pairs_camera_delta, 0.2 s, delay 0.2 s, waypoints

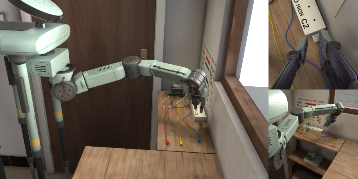R 329 89 1363, 24 55 80, 89 20 -40, 20. Base. Camera 769, 1 -91 -42

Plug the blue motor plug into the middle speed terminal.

position x=-5 y=+28 z=-42 rotation rx=-14.9 ry=-9.4 rz=+2.5 | base forward=-1 left=+0 turn_left=+0.0
